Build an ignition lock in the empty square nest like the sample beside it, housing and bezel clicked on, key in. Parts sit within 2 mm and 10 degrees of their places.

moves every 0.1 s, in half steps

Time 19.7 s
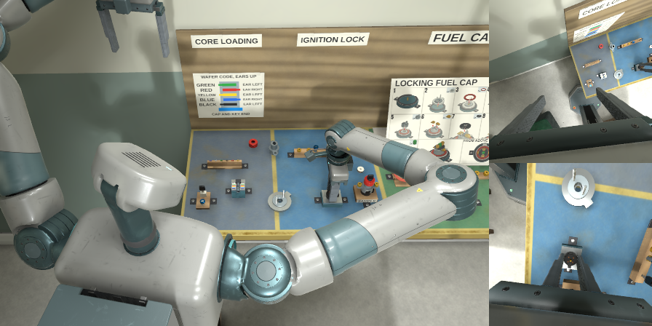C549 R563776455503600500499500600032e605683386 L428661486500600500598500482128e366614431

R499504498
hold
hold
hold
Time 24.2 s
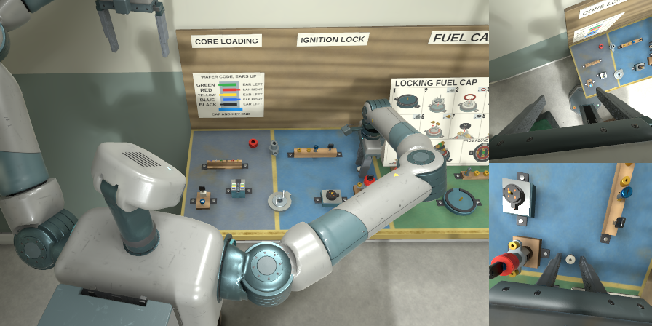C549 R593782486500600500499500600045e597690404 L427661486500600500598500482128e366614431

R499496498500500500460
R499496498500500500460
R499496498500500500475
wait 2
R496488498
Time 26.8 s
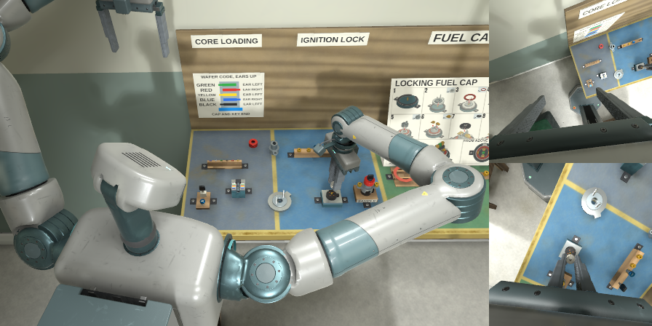C549 R563764455500600500466500594020e606680383 L428661486500600500598500482128e366614431

hold
R499502498
hold
hold
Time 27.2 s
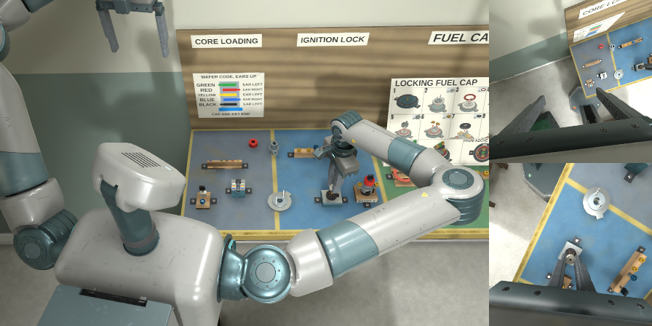C549 R563766455500600500465500594020e606681383 L427661486500600500598500482128e366614431

R497506500
R497516500
R496524498
R498526497
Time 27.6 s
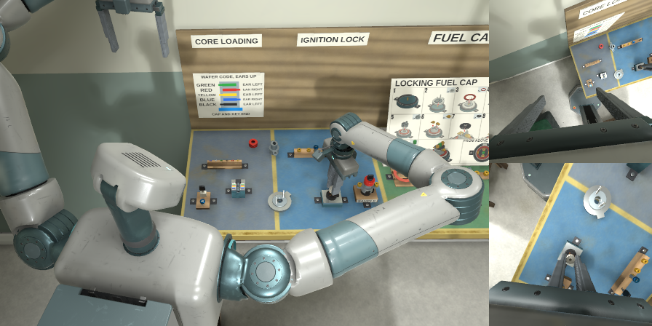C549 R563769455500600500465500594020e606682384 L427661486500600500598500482128e366614431

R499522498
R499516498500500500500
R499514498
R497512500
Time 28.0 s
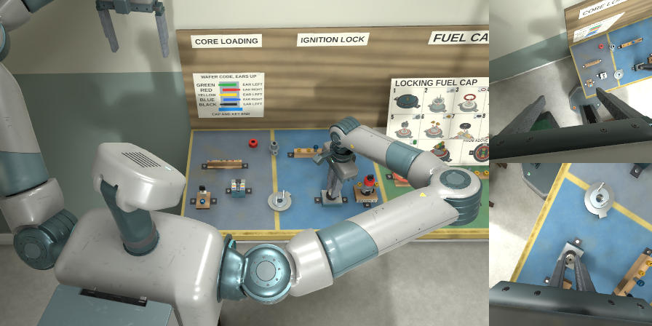C549 R563773455500600500465500594020e606683384 L428661486500600500598500482128e366614431

R497508500
hold
hold
R498500497500500500514
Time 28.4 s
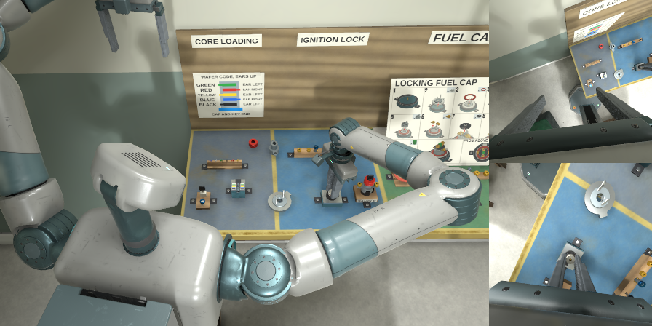C549 R563773455500600500465500594023e606684384 L427661486500600500598500482128e366614431

hold
hold
R497496500
R497494500
R497484500e496488505
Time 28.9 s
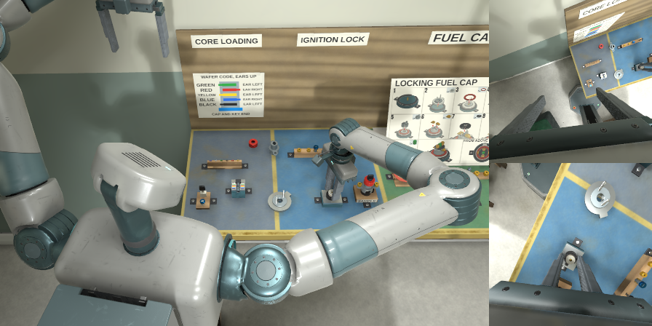C549 R563774455500600500465500594034e606684385 L428661486500600500598500482128e366614431

R497474500500500500512
R489460508500498500500
R478454521499494498500
R459450549499490498500
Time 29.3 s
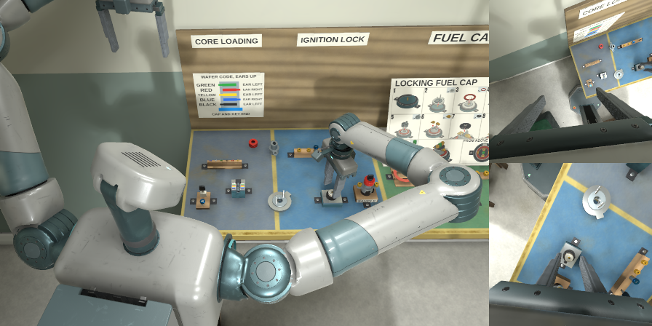C549 R562769456500600500464500593046e605681386 L428661486500600500598500482128e366613431

R441452572500486500500
R426458591500484500500
R415466600500482500500e430470610
R411472605502482499500
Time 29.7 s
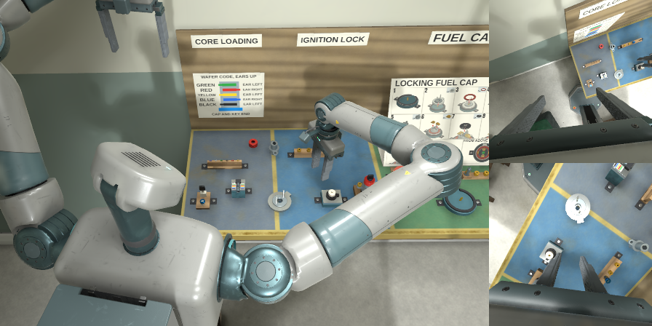C549 R552762470500600499456501590046e597676400 L427661486500600500598500482128e366614431

R408478607502482499500
R408484607502482499500
R409490609501482502500
R409498609501482502500
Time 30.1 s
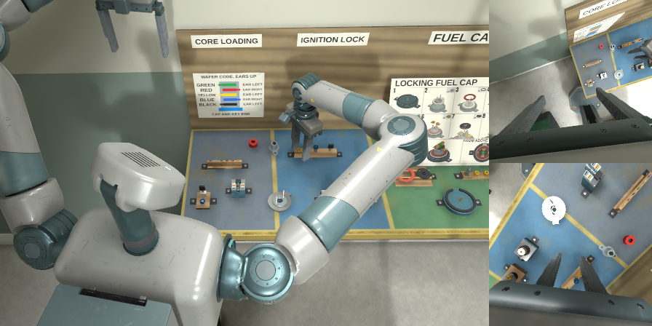C549 R537759487500600499447501585046e583674418 L427661486500600500598500482128e366614431

R411504608503482500500
R415514600503482500500
R425522587503482500500
R445528564503486500500
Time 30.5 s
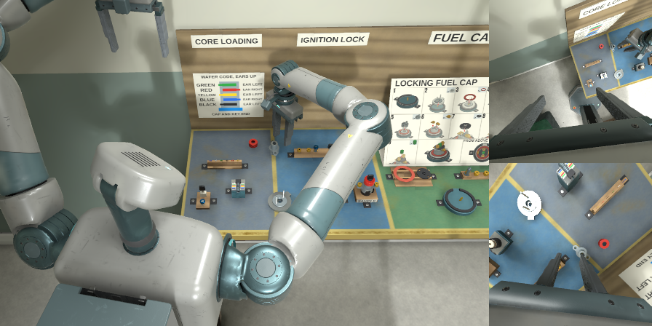C549 R523761504500600499439501579046e567677433 L427661487500600500598500482128e366614431

R466530541502490499500
R484520519503494500500
hold
R498502501
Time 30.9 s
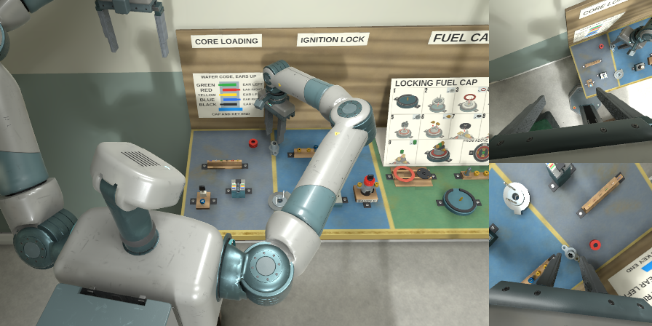C549 R519765510500600499435500576046e562681437 L427661486500600500598500482128e366614431

hold
hold
hold
R502506499
R502516499
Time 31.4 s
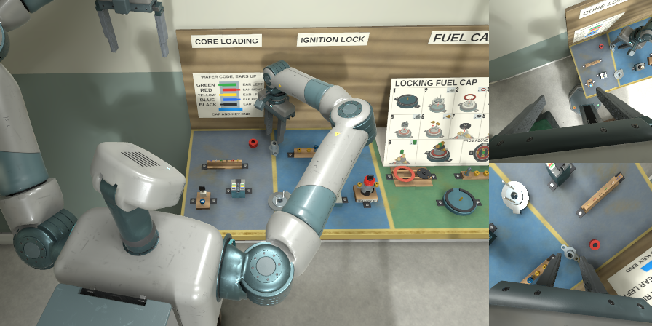C549 R519765510500600500435500576046e562681437 L427661486500600500598500482128e366614431

R502528499
R502536499
R499540498e490520510
R499540498
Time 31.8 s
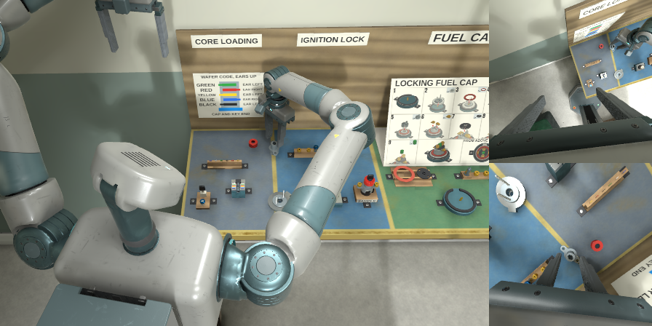C549 R519770510500600500435500576046e561684438 L427661486500600500598500482128e366614431

R499534498
R500530497
R500520497
R500512497
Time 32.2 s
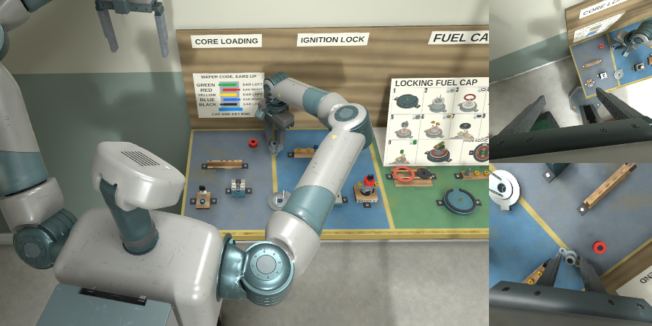C549 R519776510500600500435500576046e561686439 L427661486500600500598500482128e365613431

hold
hold
hold
R500500497500500500460
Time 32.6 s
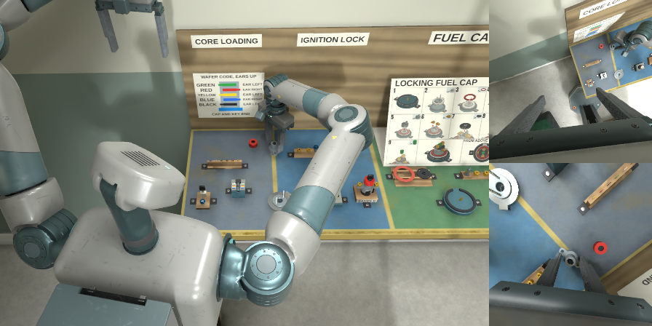C549 R519777510500600500435500576046e561687439 L427661486500600500598500482128e365613431

R500500497500500500460
R499498498500500500475
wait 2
R499488498
R500478497500498500500
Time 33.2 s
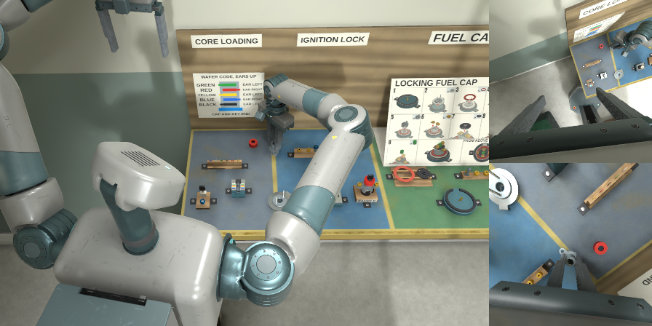C549 R519777510500600500435500576023e561687439 L427661486500600500598500482128e365613431

R506466491500492500500
R513458480500482500500
R528450461500466500500
R542446443500452500500
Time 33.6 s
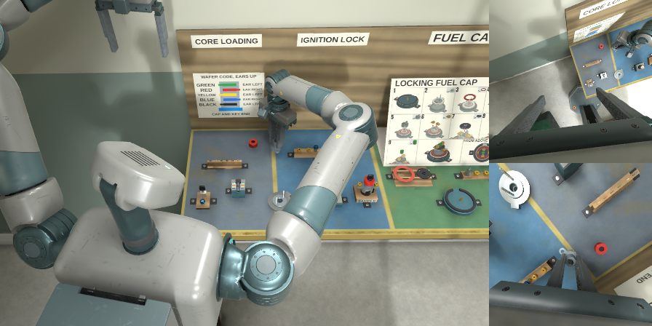C549 R521771508500600500429500570023e564683436 L427661486500600500598500482128e365613431

R559446425500442500500
R568450411500436500500
R573456404498434501500
R575460400497432500500
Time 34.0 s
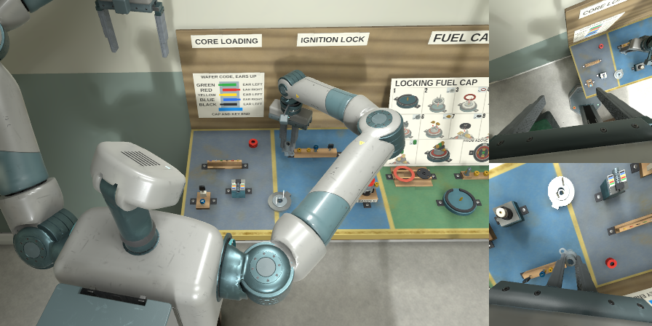C549 R531763495500600501409500542023e578679425 L427661486500600500598500482128e365613431

R578466401497432500500
R577470399500432500500e577492406
R578474398498434501500
R577478396498434501500
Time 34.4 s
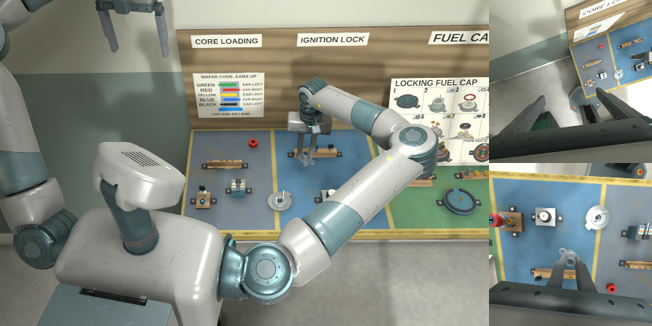C549 R544759479500600501400500505023e592677409 L427661486500600500598500482128e365614431

R578482398497434500500
R577490399499432498500
R570500407499434498500
R560508420500436500500
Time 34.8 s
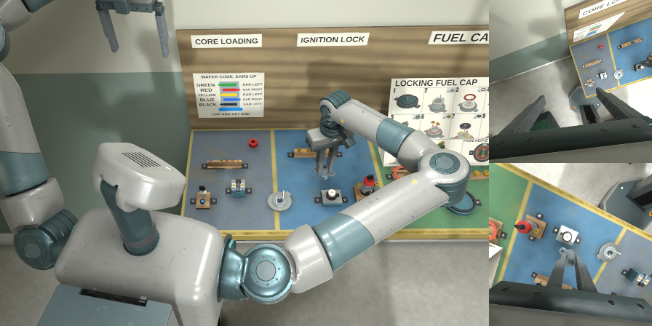C549 R557757463500600500405500468023e602680391 L428661486500600500598500482128e366614431

R543518440498448501500
R527522462498462501500
R513516480499478498500e506508488
Re502500496
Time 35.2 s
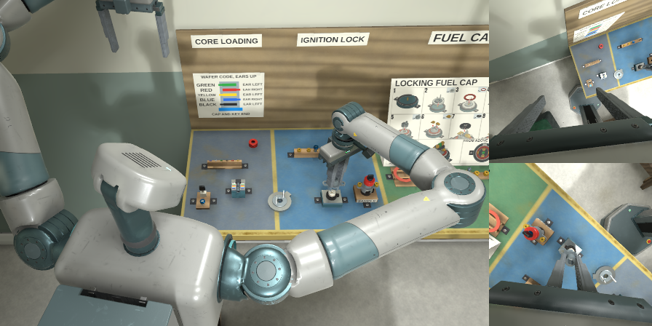C549 R563760455500600500416499445023e606683383 L428661486500600500598500482128e366614431

hold
R498498497500498500500
hold
hold
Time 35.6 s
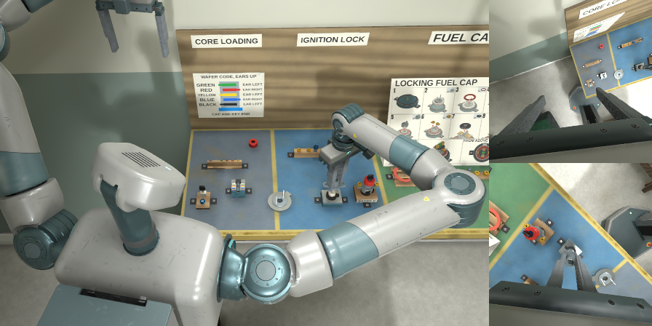C549 R563761455500600500417500444023e607683382 L427661486500600500598500482128e366614431

hold
R496506501
R494516499
R494526499
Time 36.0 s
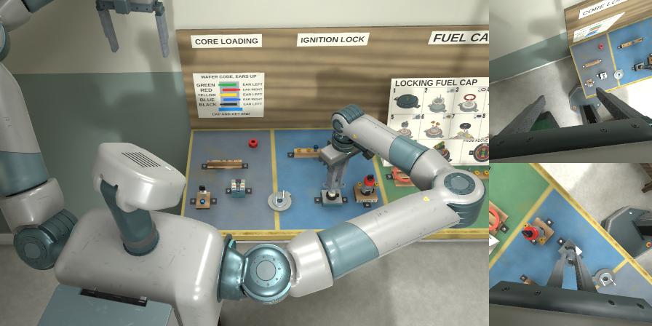C549 R563762455500600500417500444023e606683383 L428661486500600500598500482128e366614431

R496530498
R496528498
R496522498
R497516500
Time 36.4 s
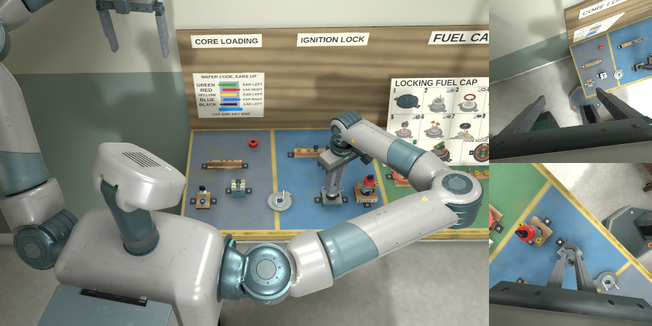C549 R563767455500600499417500444023e607685383 L428661486500600500598500482128e366614431

R499512498
R499508498
R499506498
hold
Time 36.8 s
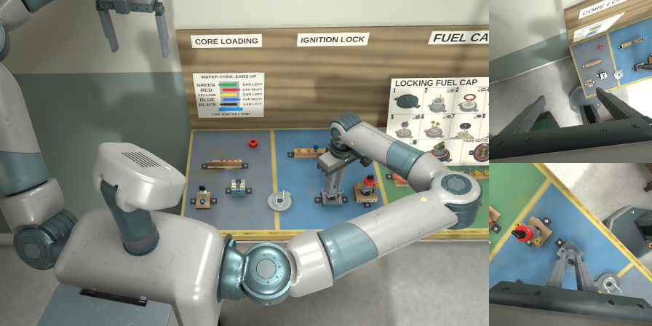C549 R563769455500600500417500444023e607686384 L427661486500600500598500482128e366614431

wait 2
R499510498
R499518498
R498524497
R498532497
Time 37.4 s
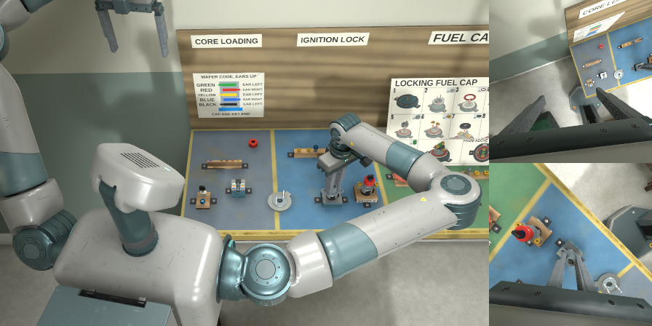C549 R563769455500600500417500444023e607686384 L427661486500600500598500482128e366614431

R499538498e497510510
R499542498e497508510
hold
R500538497
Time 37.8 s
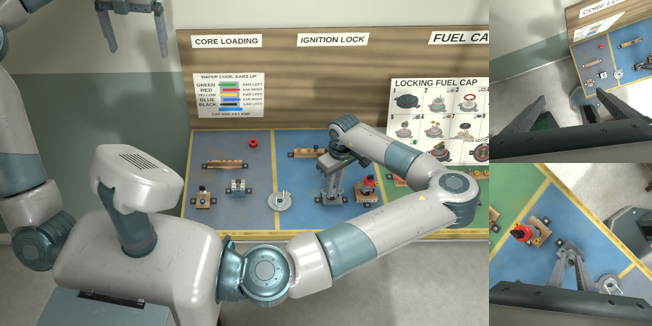C549 R563770455501600500417501444023e606686385 L427661486500600500598500482128e366614431

hold
hold
R500520497
R500504497500500503513
R500502497
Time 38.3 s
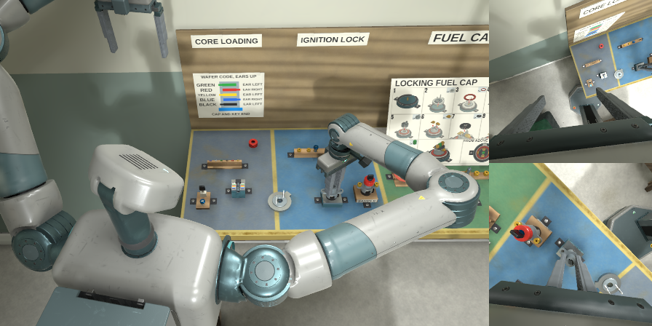C549 R563770455501600499417500444031e606686385 L427661486500600500598500482128e366614431

R499502496
hold
R498500497
R498492497
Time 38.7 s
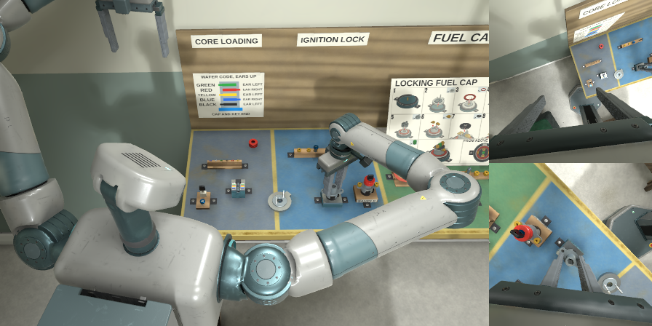C549 R563770455500600500417500444036e606686384 L427661486500600500598500482128e366614431

R498480497
R498464497
R496452501502500499494
R489448518502492499500
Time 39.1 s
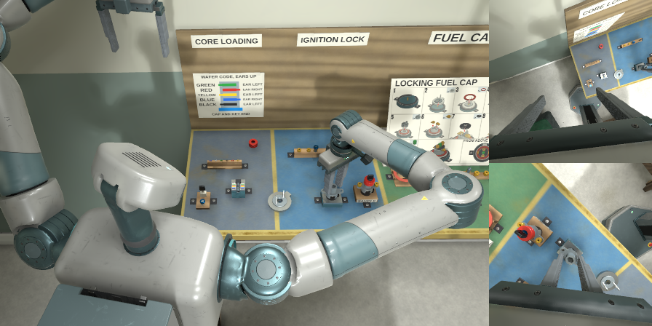C549 R563766455500600500417500444030e606685383 L428661486500600500598500482128e366614431

R479452541500482500500
R466464571500466500500
R457476593500454500500e451478597
R450488606500446500500
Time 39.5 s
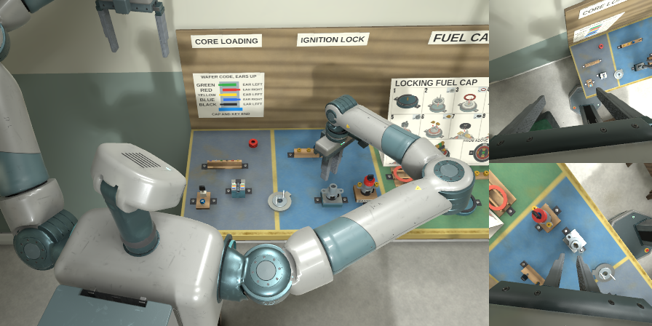C549 R559759465500600500427500432030e602681392 L427661486500600500598500482128e366614431

R449496611500444500500
R447502613502442499500
R447508613502442499500
R447516613503442500500
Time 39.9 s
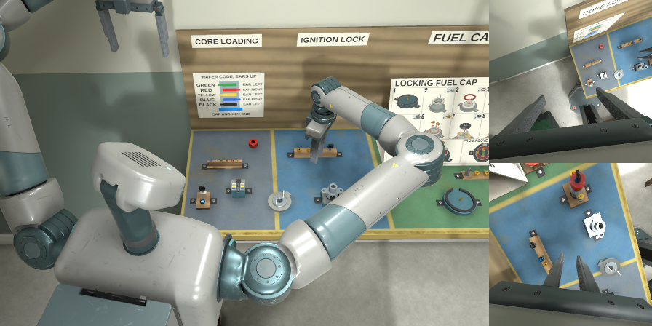C549 R551760483500600499453499412030e592681410 L427661486500600500598500482128e366614431

R449522609503442500500
R454528598503442500500
R460530583503444500500e430524576
R472530559502452499500
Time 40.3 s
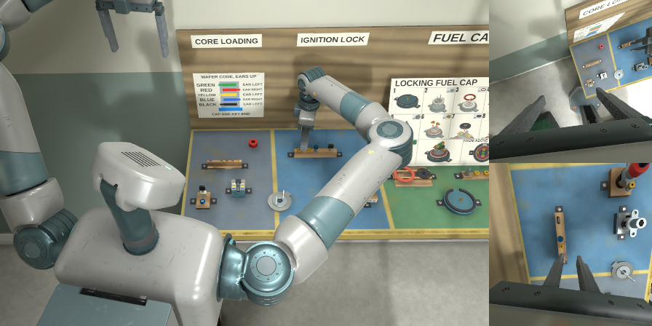C549 R543764500500600499483499401030e580684424 L427661487500600500598500482128e366614431

R482528536502462499500
R492520516
R496510505
R498502501503496500500
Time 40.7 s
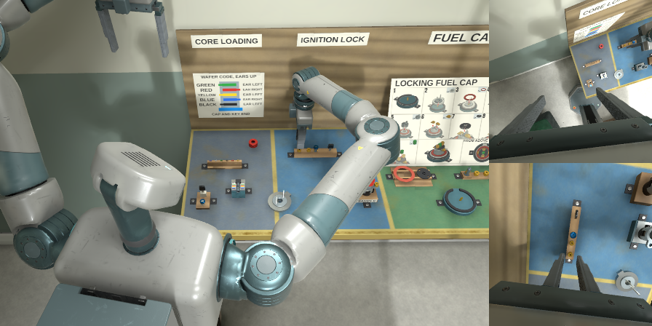C549 R541768505500600499500499400030e576686428 L427661486500600500598500482128e366614431

hold
R499498498
R499498498500500500500
hold
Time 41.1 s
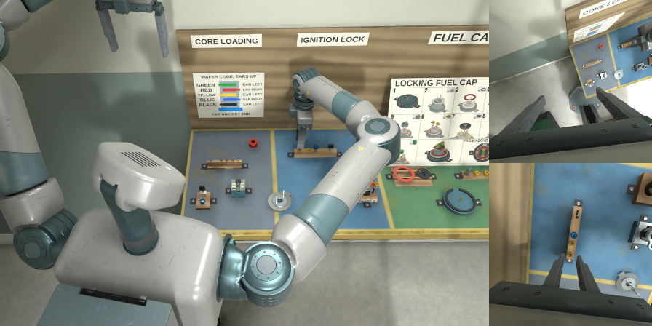C549 R541768505500600500501500400030e576687428 L427661486500600500598500482128e366614431

hold
R500508497
R500520497
R500530497
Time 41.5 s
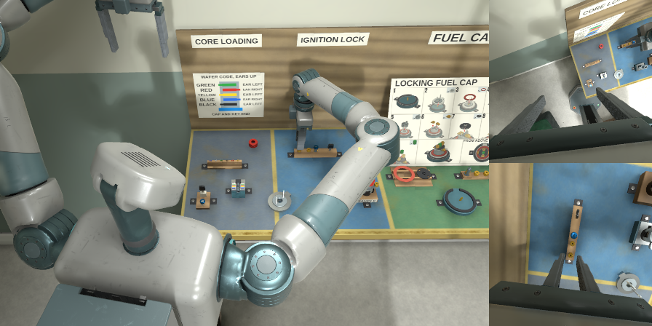C549 R541770505500600500501500400030e576687428 L427661486500600500598500482128e366614431

R499534498
R498534497
R498530497
R498520497
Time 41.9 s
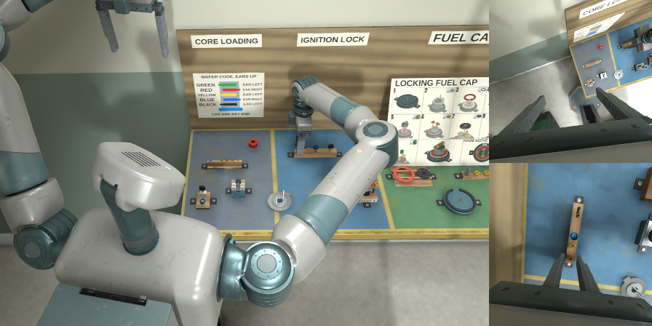C549 R541776505500600500500500400030e576690429 L427661486500600500598500482128e366614431

R499510498
hold
hold
R499500498500500500470
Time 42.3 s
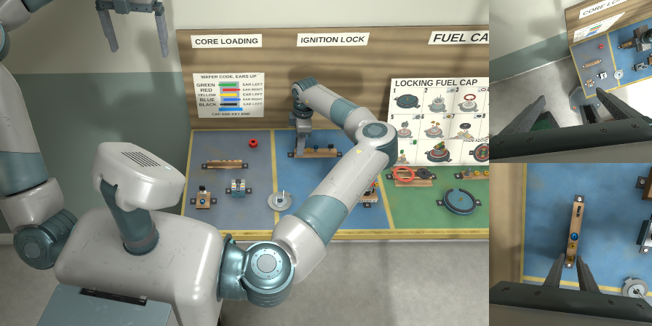C549 R541777505500600500500500400030e576691429 L427661486500600500598500482128e366614431

hold
R499498498
hold
R499496498
R499486498
R499472496
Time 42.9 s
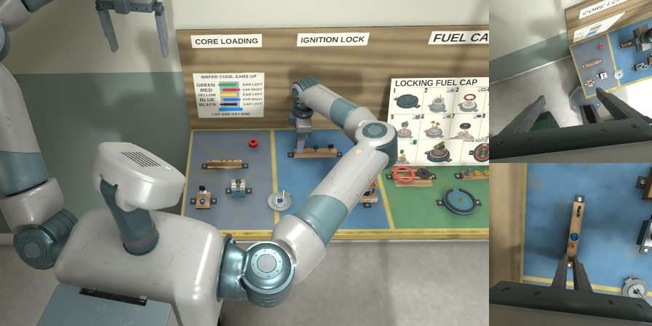C549 R541776505500600500500500400013e576691429 L427661486500600500598500482128e366614431

R502458486
R507452472
R516446448
R524446422
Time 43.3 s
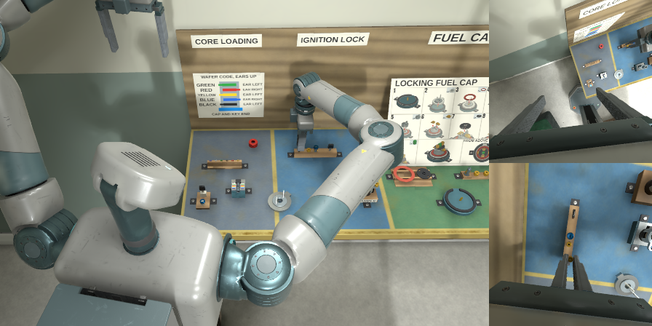C549 R542770501500600500500500400013e579687425 L427661486500600500598500482128e366614431

R530448400
R533454387e567470419
R535460381
R536466375
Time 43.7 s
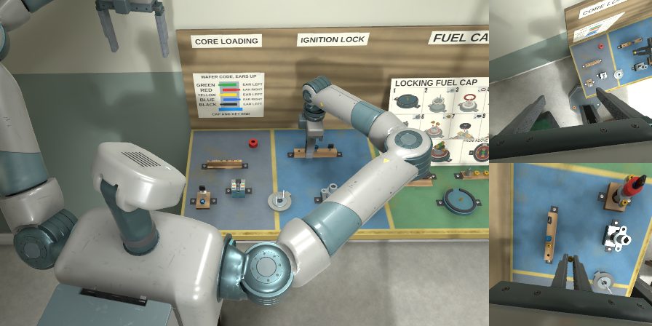C549 R547762485500600501500501400013e590682412 L427661486500600500598500482128e366614431

R536472372
R536478375
R533488385
R528498398
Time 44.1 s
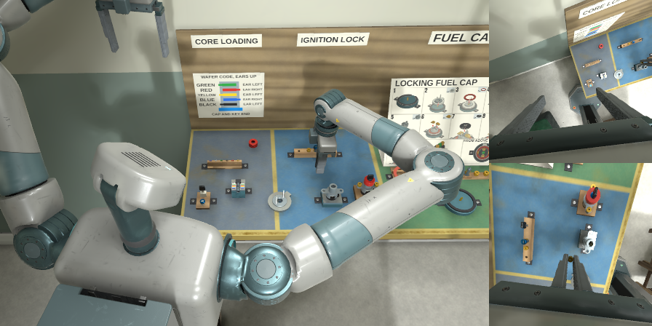C549 R553758465500600501500501400013e601682395 L427661486500600500598500482128e366614431

R521510424e528508441
R513516450
R505514474
hold
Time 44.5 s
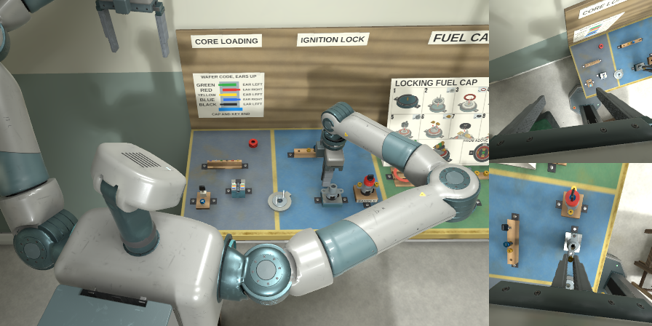C549 R556760455500600500500500400013e605683386 L428661486500600500598500482128e366614431

hold
hold
hold
R498508497492500499500
R496518498484500499500
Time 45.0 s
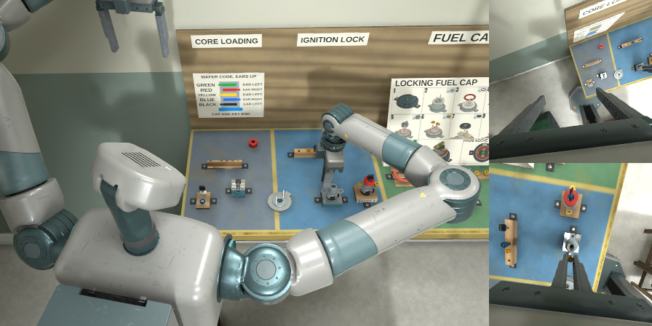C549 R557761455500600499500499400013e605683386 L428661486500600500598500482128e366614431

R497528500477500500500
R497530500477500500500
R497526500482500499500
R498520497489500498500
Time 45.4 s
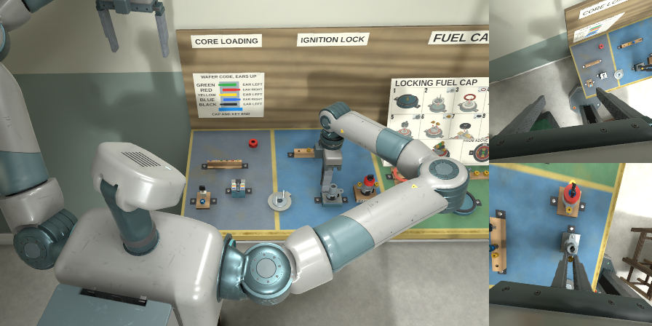C549 R556766455500599487500487401013e602685393 L427661487500600500598500482128e366614431

R499512498494500499500
R499508498
R498502501503500500500
R498502501507500500500
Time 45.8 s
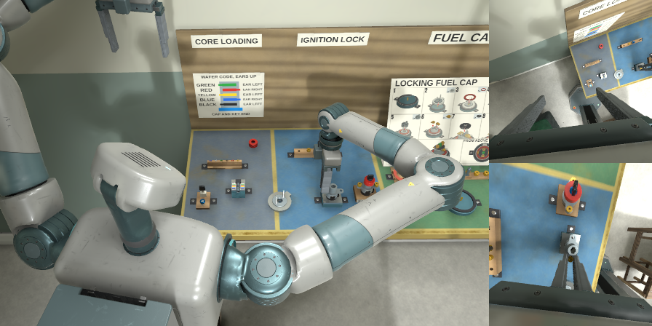C549 R556768455500599484500484401013e602686395 L427661486500600500598500482128e366614431

R497500500517500500500
R498500497524500499500
R496500495524500499500
R498502494518500501500
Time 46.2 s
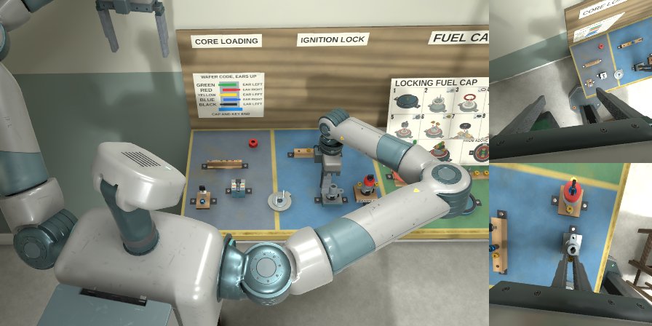C549 R556769455501600495500495400013e604686390 L427661486500600500598500482128e366614431

hold
hold
hold
R497498500
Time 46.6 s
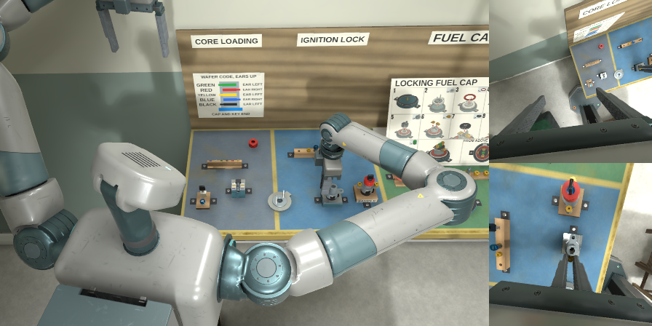C549 R556769455500600499500499400013e605687387 L427661486500600500598500482128e366614431

hold
hold
R499498498502500499511
hold
hold
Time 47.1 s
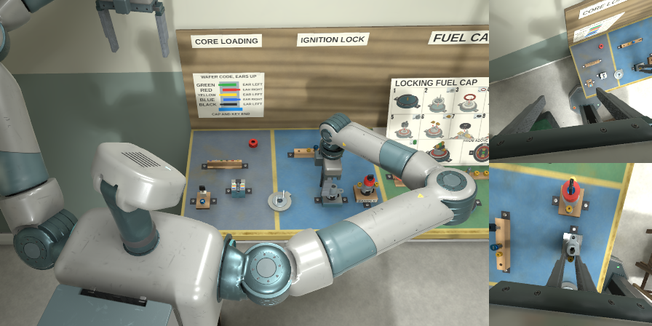C549 R556769455500600500500500400024e605687387 L428661486500600500598500482128e366614431

R497496500500500500500
R496490498
R497480500
R498468501500500500506
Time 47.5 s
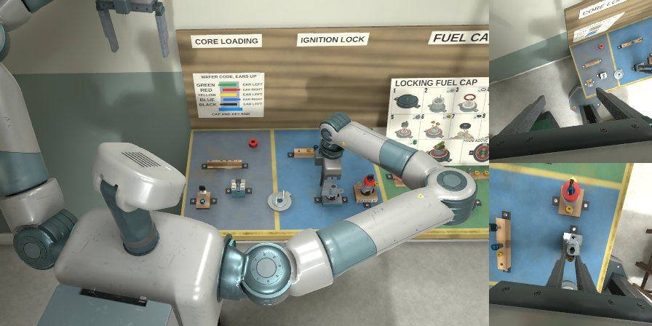C549 R556768455500600500500500400024e605687387 L428661486500600500598500482128e366614431

R498454507
R494446525e485470524
R490442553
R487450582
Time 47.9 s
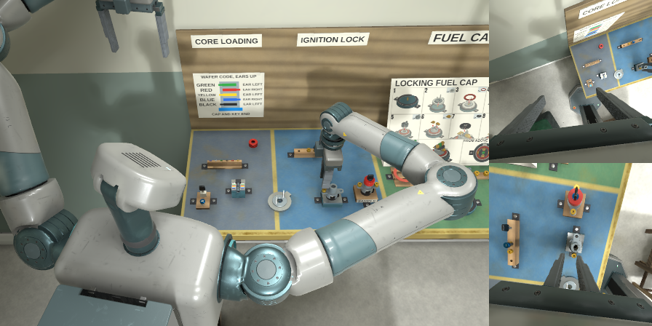C549 R556761459500600500500500400030e604683389 L428661486500600500598500482128e366614431

R484464608
R480484623
R479500628
R479516628e430508606
